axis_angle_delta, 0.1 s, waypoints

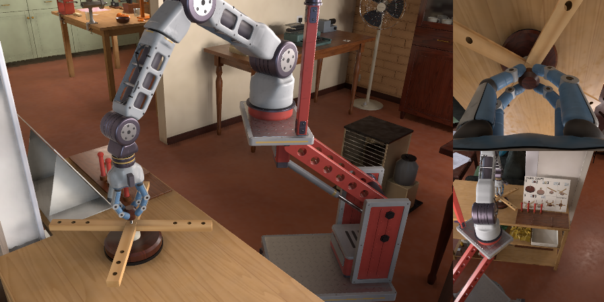R 679 415 866, 0 0 -100, -89 -46 0, 9, tips 19 -11 146, 18 14 145, -18 15 146, -18 -14 145. Base. Camera 471 1413 1548, -6 -89 -45, -100 6 1

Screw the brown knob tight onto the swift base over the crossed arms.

position: 0.0 0.0 -0.8; rotation: -0.43 -0.04 -0.90 0.5; gripper: 0.0; thumb: -0.1 0.5 -0.2; index: 0.0 -0.6 -0.3; middle: 0.0 -0.7 -0.2; ring: 0.0 0.4 -0.1
base: 0.0 0.0 0.0
